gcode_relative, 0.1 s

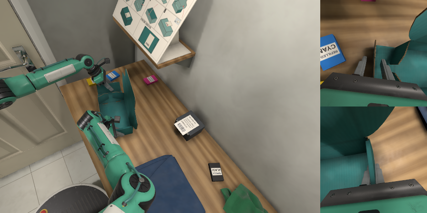R 493 146 24, 52 -21 -82, -37 -93 1, 9. L 609 437 42, 40 -34 -85, -46 -88 14, 39. Base. Camera 330 -204 803, 46 37 -81, 76 -64 13

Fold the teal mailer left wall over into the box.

T1 G91 G1 X0.0 Y0.0 Z0.0 A0.0 B0.0 C0.0 S0.0
T2 G91 G1 X-4.5 Y-12.9 Z-2.6 A1.5 B-0.2 C0.8 S67.9
